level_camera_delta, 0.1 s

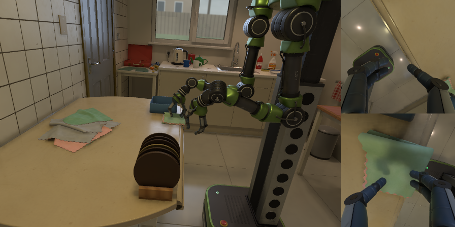R 75 520 1313, -5 100 -1, 96 5 28, 50, tips 0 -34 145, 12 33 146, -12 33 147. L 138 435 929, -11 99 9, -74 -14 65, 40, tips 0 29 146, 12 -28 146, -12 -28 146. Base. Camera 1342, 2 36 93, 100 -6 0

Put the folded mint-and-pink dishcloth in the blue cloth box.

R528497495497509515499t500500500i500500500m500500500 L500500500500500500501t500500500i500500500m500500500 B500500500
